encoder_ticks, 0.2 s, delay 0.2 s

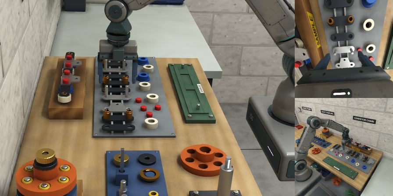R joints 5 34 -11 92 8 54 71, 594 -122 74, 0 0 -100, -100 -1 0, 90. Torso joints 516. Base. Camera 643 1259 698, -9 -89 -44, -100 8 5
2102,2437,1918,3100,2134,2663,2856,90,516,0,0,2048

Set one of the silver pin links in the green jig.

2102,2463,1922,3110,2141,2628,2854,90,516,0,0,2048
